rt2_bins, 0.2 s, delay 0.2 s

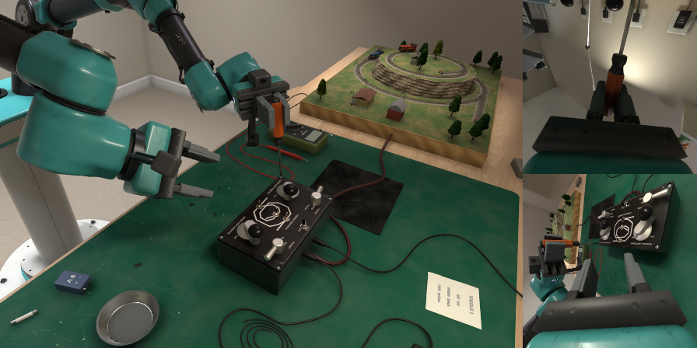R 927 -160 149, 56 66 -50, 25 -71 -66, 44. L 964 0 192, 78 -63 2, 63 77 10, 17. Camera 1196 -488 465, -37 71 -60, 87 49 4

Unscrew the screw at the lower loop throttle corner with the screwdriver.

0 128 128 128 128 128 128 135 128 129 127 122 130 159 255
